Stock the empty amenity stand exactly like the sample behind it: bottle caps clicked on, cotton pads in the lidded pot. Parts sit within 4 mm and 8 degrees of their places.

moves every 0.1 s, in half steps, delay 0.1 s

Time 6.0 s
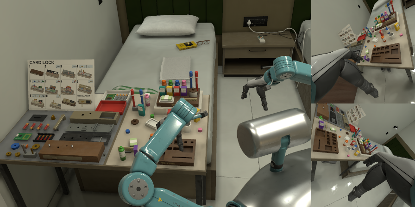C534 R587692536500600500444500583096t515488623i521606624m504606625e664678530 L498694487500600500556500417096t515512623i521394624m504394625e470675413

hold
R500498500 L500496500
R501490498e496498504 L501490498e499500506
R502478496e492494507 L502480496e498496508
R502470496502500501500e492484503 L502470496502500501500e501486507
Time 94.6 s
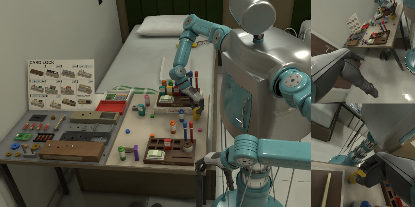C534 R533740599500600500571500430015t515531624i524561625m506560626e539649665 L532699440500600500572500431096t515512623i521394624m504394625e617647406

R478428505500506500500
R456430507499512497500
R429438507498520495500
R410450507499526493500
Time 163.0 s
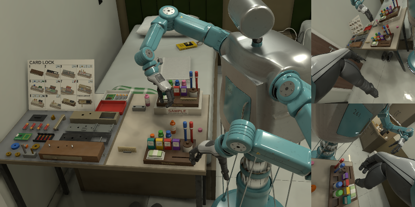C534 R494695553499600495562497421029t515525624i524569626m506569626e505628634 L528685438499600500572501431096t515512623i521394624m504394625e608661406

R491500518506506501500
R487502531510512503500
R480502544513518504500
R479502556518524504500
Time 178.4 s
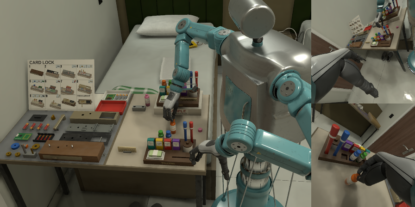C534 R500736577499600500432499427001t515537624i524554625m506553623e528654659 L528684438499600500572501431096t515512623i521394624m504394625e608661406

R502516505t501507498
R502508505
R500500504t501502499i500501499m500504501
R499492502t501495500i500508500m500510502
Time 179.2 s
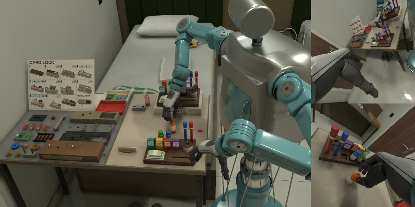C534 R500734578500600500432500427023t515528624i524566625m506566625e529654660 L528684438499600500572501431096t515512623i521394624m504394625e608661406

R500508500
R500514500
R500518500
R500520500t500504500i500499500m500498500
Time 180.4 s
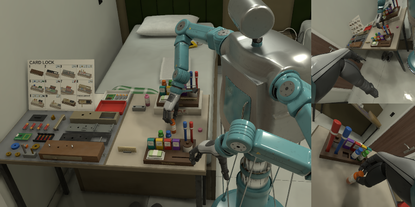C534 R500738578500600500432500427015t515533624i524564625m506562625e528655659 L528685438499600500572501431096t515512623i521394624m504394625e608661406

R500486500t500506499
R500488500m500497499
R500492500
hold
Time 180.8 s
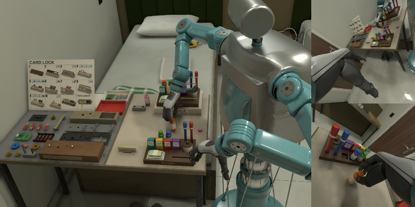C534 R500736578500600500432500427015t515533624i524564625m506562625e529654660 L528684438499600500572501431096t515512623i521394624m504394625e608661406

hold
hold
R496492496t500507498
R489482490500498500500m500496499
R481468479502492501500i499496499
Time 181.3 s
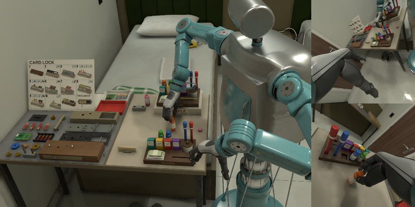C534 R499734577500600500432500427015t515533624i524564625m506562625e528654660 L528684438499600500572501431096t515512623i521394624m504394625e608661406

R474458471502484501500t501507498m500496498
R468452466503474499500
R466450465504466500500
R465450463504462500500e459470471
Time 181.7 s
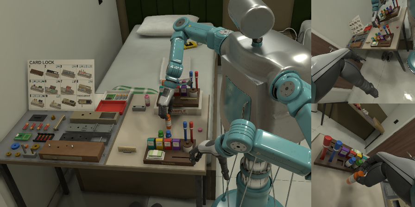C534 R493724571500600503446502416015t515533624i523564625m507562625e522651656 L528684438499600500572501431096t515512623i521394624m504394625e608661406

R463450462504462500500t500508498i500495499e455464464
R461452461504462500500
R462456459504462500500
R463466457504462500500i499496499
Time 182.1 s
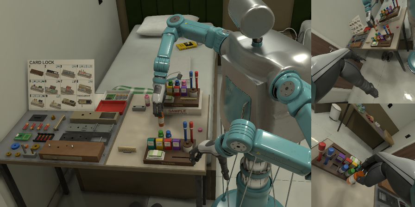C534 R485714562498600506472505404015t515533624i524563625m507562625e513643648 L528684438499600500572501431096t515512623i521394624m504394625e608661406

R463478457504464502500
R469500464504468502500
R477524475504470502500
R487548485504468502500
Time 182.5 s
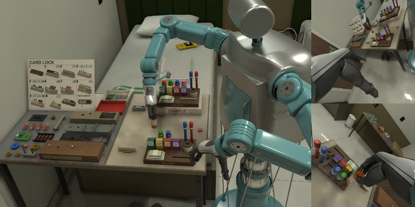C534 R478714555496600508496508400015t515533624i524563625m507562625e505642638 L528685438499600500572501431096t515512623i521394624m504394625e608661406

R495562493503466504500
R498566499503472504500e482528473
R500562500501480503500e487524480
R502548501501488503500
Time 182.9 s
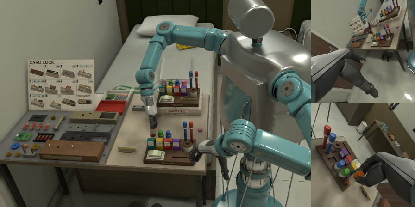C534 R477727554492599509516510402015t515533624i524563625m507562625e501648632 L528685438499600500572501431096t515512623i521394624m504394625e608661406

R502532501
R499516502
hold
hold
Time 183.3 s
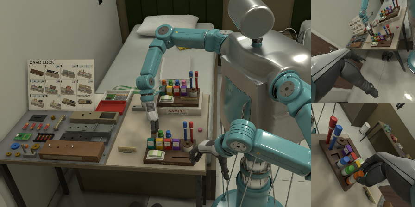C534 R477731554491599509518510402015t515533624i524563625m507562625e500650632 L528684438499600500572501431096t515512623i521394624m504394625e608661406

hold
R500498500501500498500
R500502500502498496500
R499506497503498495500
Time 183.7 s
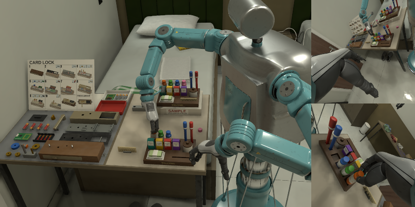C534 R477731554493599509519511402015t515533624i524563625m507562625e500651631 L528684438499600500572501431096t515512623i521394624m504394625e608661406

R498508499503498495500
R500508500
R503506499
R504502496
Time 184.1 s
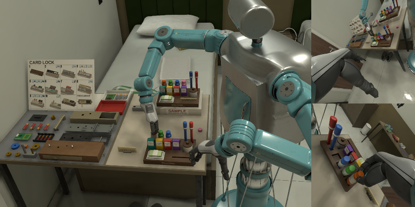C534 R477733554495599510520511403015t515533624i524563625m507562625e499652630 L528684438499600500572501431096t515512623i521394624m504394625e608661406

hold
R502500496
R500504500496500498500
R498506504493500496500
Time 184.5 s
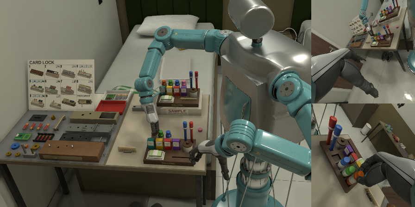C534 R478733553495599510520510403015t515533624i524563625m507562625e499652630 L528684438499600500572501431096t515512623i521394624m504394625e608661406

R493508510490500493500t502509498
R488512514487500491500
R488514516484500488500
R490512515486500488500
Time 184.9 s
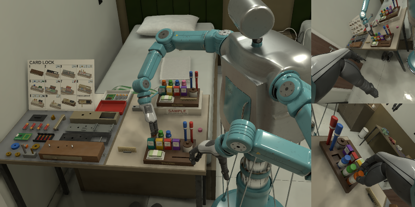C534 R476736555502600500520500402015t516533625i524564625m507562625e501657632 L528684438499600500572501431096t515512623i521394624m504394625e608661406

R493506510490502493500
R498502504
hold
hold
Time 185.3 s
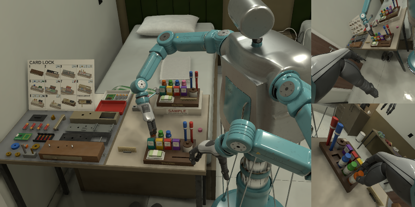C534 R475736556505600496519495402015t516533625i524564625m507561625e502660634 L528684438499600500572501431096t515512623i521394624m504394625e608661406

hold
Rt500508497i499495498m499497499
hold
hold
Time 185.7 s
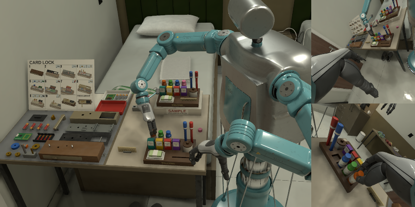C534 R475736556505600496519495402014t515533624i524564625m506561625e502660634 L528684438499600500572501431096t515512623i521394624m504394625e608661406

hold
R500500500500498500500t500506499i500497500m500498500
Rt500502500i500499500m500499500
Rt500499500i500501500m500501500
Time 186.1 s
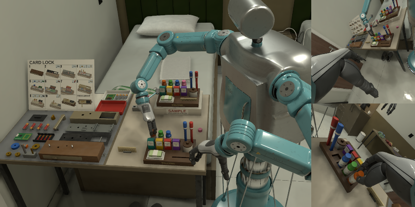C534 R475736556505600496520495402015t515533624i524564625m506562625e502660633 L528684438499600500572501431096t515512623i521394624m504394625e608661406

Rt500499500
Rt500498500i500502500m500502500
R500496500t500501500i500499500m500499500
R500490500t500497500i500503500m500503500
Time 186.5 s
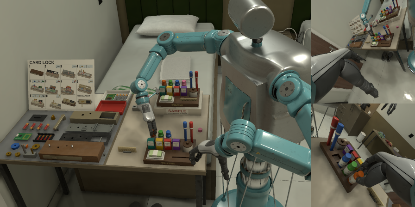C534 R475736556505600496520495402019t515531624i524565625m506563625e502660633 L528684438499600500572501431096t515512623i521394624m504394625e608661406

R498484499t500501500i500498500m501499500
R490480497500502500500t500503499i500499500
R480478495502504501500t501508498i499496499m500496499
R463488488502508501500t501500500i500499500m500501500e487490480
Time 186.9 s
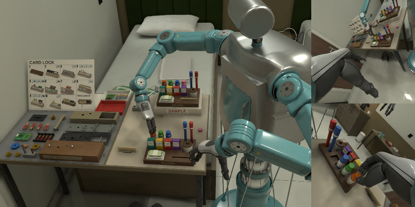C534 R473732556505600496519495402015t515533624i524564625m506562625e502658633 L528684438499600500572501431096t515512623i521394624m504394625e608661406

R446500482501514503500t500502500i500499500m500499500e484496470
R430514479503524504500t500496501m500501501e481506462
R420524476504530504500t499500500m500499500e477512451
R418530477504530504500t500498500i500499500m500501500e479516447
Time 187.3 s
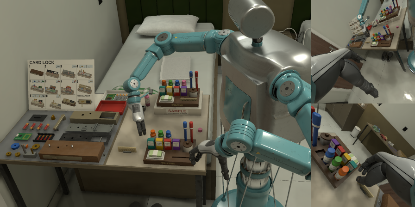C534 R459735552503600498503498400015t515533624i524563625m506562625e498659625 L528685438499600500572501431096t515512623i521394624m504394625e608661406

R422534477504530504500m501500500e483520445
R436536481503524504500m500501500e486524446
R450534484503518504500m500499500
R467530490m499500500
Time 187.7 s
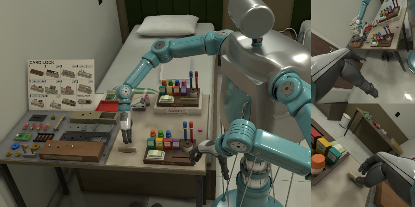C534 R445742548501600500486500401016t515532624i524562625m507563625e495664613 L528684438499600500572501431096t515512623i521394624m504394625e608661406

R482522496501504503500
R494512499
hold
hold
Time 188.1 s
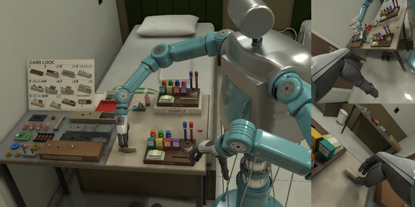C534 R443745547500600500484500401016t515532624i524562625m506563625e494666611 L528684438499600500572501431096t515512623i521394624m504394625e608661406

R500508500
R499514502
R500522500
R500526500t500501500i500498500m501497500
R500524500t500503500i500496500m501495500
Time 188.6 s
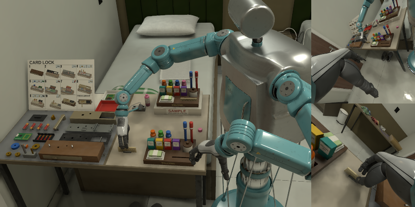C534 R443749547500600500484500401015t515532624i524562625m506562625e495669609 L528685438499600500572501431096t515512623i521394624m504394625e608661406

R500518500i500496500
R500510500t500503500i500496500m500495500
Rt500503500i500496500m500495500
Ri500496500m500495500
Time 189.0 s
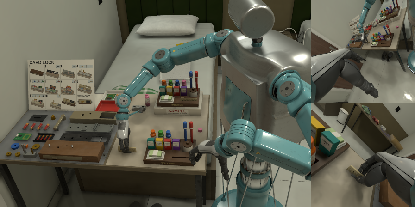C534 R443751547500600500484500401007t515535624i524558625m507557625e495671608 L528684438499600500572501431096t515512623i521394624m504394625e608661406

Rt500503501i500495500m500495500
Rt500499500i500495500m500499499
Rt500501500i500499500m499498499
R500498500t500504498i499500499m499498498
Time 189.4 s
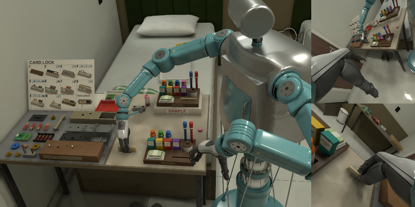C534 R443751547500600500484500401003t515535625i524553626m507554626e495671608 L528684438499600500572501431096t515512623i521394624m504394625e608661406

R500490500
R500478500t500506498i500499499m500497499
R503458499t500504499
R508440497i500498500
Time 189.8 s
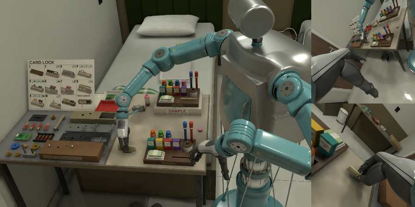C534 R443748547500600500484500401002t515537624i524554625m506553625e495668610 L528685438499600500572501431096t515512623i521394624m504394625e608661406

R525426490504500500500e492434530
R544426484506500501500e493420528
R566438475508500502500
R582454469509500500500
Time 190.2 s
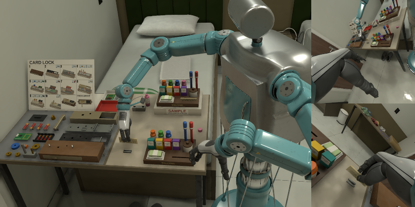C534 R449733545499600503484503401002t515536624i524554626m507553625e494652616 L528684438499600500572501431096t515512623i521394624m504394625e608661406

R596474465510500498500e499440497
R601492463510500498500e498462490
R602504461511500501500e495482482
R600512460511502501500
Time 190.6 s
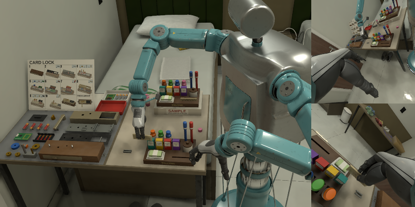C534 R472729536498599512484511402002t515536624i524554626m507553625e493643614 L528685438499600500572501431096t515512623i521394624m504394625e608661406

R600520460509502500500
R597526461509500500500
R596532463509500500500
R591536465509500500500
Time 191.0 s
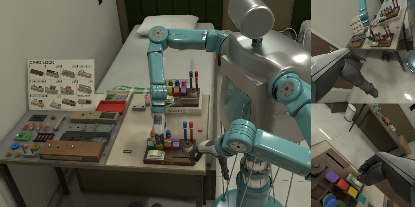C534 R491733529497598518484517403002t515536624i524554626m507553625e491645605 L528684438499600500572501431096t515512623i521394624m504394625e608661406

R577538471506500501500
R561536477
R538530486
R521520493
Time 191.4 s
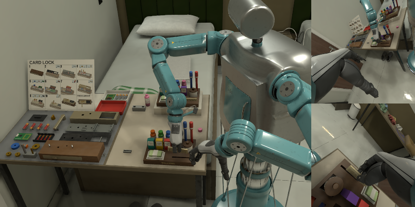C534 R506741524497598522484521404002t515536624i524554626m507553625e491654597 L528685438499600500572501431096t515512623i521394624m504394625e608661406

R508510497
R503504499
hold
hold
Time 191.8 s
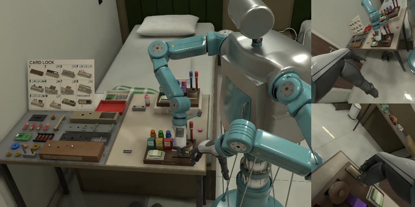C534 R508743523497598522484521404002t515536624i524554626m507553625e491656596 L528684438499600500572501431096t515512623i521394624m504394625e608661406

R499504502492496498500
R500508504485490499500i499497499m500498500
R500510504488492501500
R499508502
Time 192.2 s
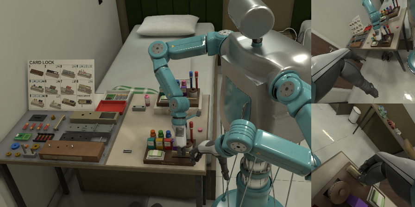C534 R508744524496599515488514402002t515536624i524553625m507553626e491658601 L528684438499600500572501431096t515512623i521394624m504394625e608661406

R499506497
R502504496
hold
R501500498498500499500
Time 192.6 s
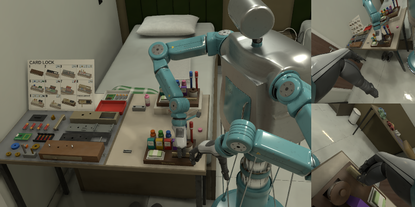C534 R508745523496599514488514402002t515536624i524553625m507553626e491659600 L528685438499600500572501431096t515512623i521394624m504394625e608661406

R500502500496500498500
R499506502495500497500
R497510505490500497500
R498514508484500496500e508518533
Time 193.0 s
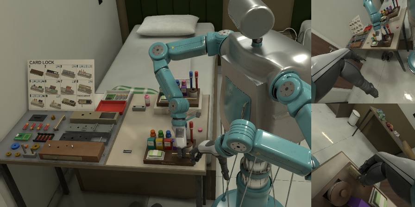C534 R508746523497599510488510401002t515536624i524553625m507553626e492661603 L528684438499600500572501431096t515512623i521394624m504394625e608661406

R498514508482500496500e510520538
R497512510485500495500
R499510506491500496500
hold
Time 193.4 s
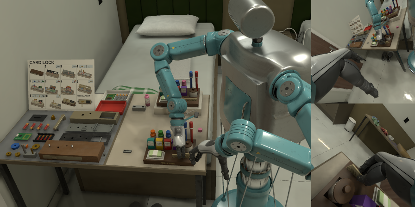C534 R508748524501600499489499401001t515536624i523553625m507553626e494664610 L528684438499600500572501431096t515512623i521394624m504394625e608661406

R499504502
R499504502
hold
R500500500503500504500
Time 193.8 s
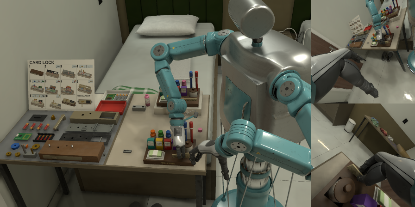C534 R508748524501600499489499401002t515536624i523553625m507553626e494664610 L528684438499600500572501431096t515512623i521394624m504394625e608661406

R501496498505500507500
R502492496512500512500
R503488495516498517500
R504486493517498520500
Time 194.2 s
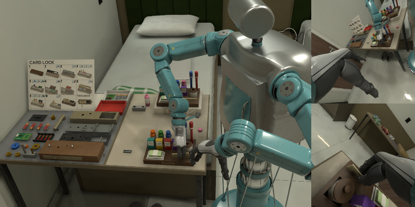C534 R508747524493600506489506401002t515536624i524553625m507553626e493663606 L528684438499600500572501431096t515512623i521394624m504394625e608661406

R503486495517498520500
R502488496513498513500
R504492497507498508500
hold
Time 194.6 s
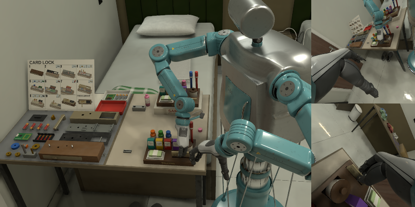C534 R508745523482597515489514401002t515536624i523553625m507553626e492661600 L528684438499600500572501431096t515512623i521394624m504394625e608661406

R501498498502500501500i500499499m500497498
hold
hold
R502502501499502506500
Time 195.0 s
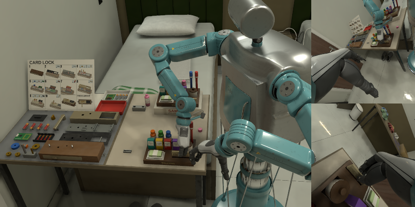C534 R508744523482597516489514402002t515536624i524554625m507552626e492661599 L528685438499600500572501431096t515512623i521394624m504394625e608661406

R502504501499504511500
R502506501
R501508498
R501506498499500502500
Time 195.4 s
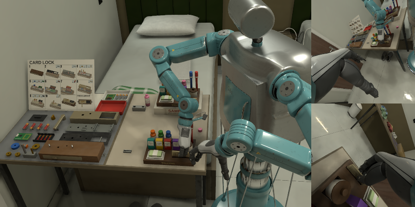C534 R508745523477596516487513402002t515536624i524554625m507552626e492663598 L528684438499600500572501431096t515512623i521394624m504394625e608661406

R501502498
R501500498
R501502498
R501504498498500499500
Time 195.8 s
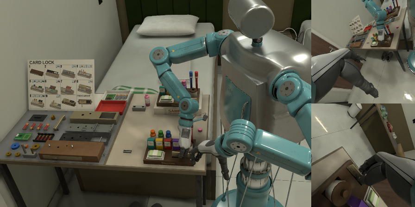C534 R508746523477596516487513402002t515536624i524554625m507553626e492664598 L528684438499600500572501431096t515512623i521394624m504394625e608661406

R499506502495500497500
R497510505488500496500
R498514508485500495500
R498512508483500494500
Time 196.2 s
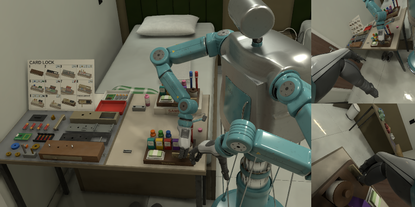C534 R508748523479597509487506401002t515536624i524554625m507553626e493667603 L528684438499600500572501431096t515512623i521394624m504394625e608661406

R496512507484500496500e509514536
R497508505490500497500e505506522
hold
hold
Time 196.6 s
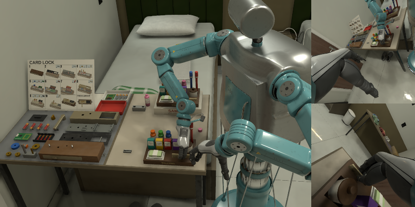C534 R508749524482598501487499401002t515536624i524554625m507553626e495669608 L528685438499600500572501431096t515512623i521394624m504394625e608661406

hold
Rt500502499i500499500m500499499
R500502500500498500500t500499500i500499500m500499500
Ri500501500m500501500
Rt500499500i500503500m500502500
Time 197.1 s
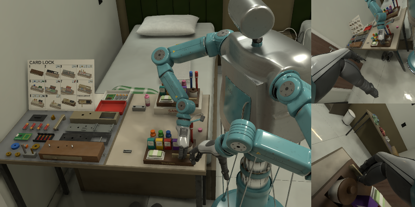C534 R508749524482598501488499401003t515535624i524553625m507553626e495669608 L528684438499600500572501431096t515512623i521394624m504394625e608661406

R499500502t500498500i500504500m500503500
R499498502t500501500i500501500m500500499
R500490500t500498500i500504500m500503500
R501478498500502500500i500504500m500506500
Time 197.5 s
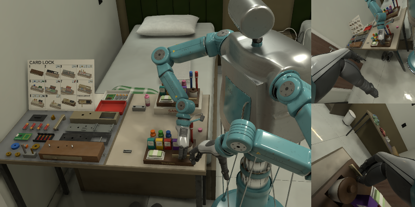C534 R508749524482598501488499401006t515534624i524556625m507555625e494668609 L528685438499600500572501431096t515512623i521394624m504394625e608661406

R500460500t500492500i500510501m500512500
R502446501500500500500t500489500i500513501m499514500
R504448500500496500500t500491500
R513460500500494500500
